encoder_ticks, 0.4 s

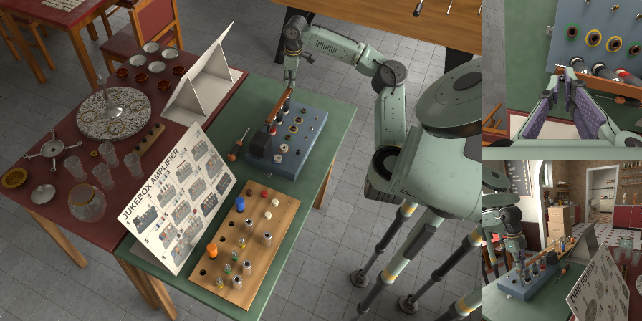R joints 77 112 -86 75 110 -99 -13, 690 -345 161, 0 0 -100, -24 97 0, 7. Torso joints 618. Base. Camera 303 780 1189, 29 -53 -79, -89 -46 -2
2922,3323,1070,2904,3304,921,1897,7,618,0,0,2048

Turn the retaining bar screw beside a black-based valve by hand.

2926,3341,1044,2899,3328,936,2505,0,620,0,0,2048
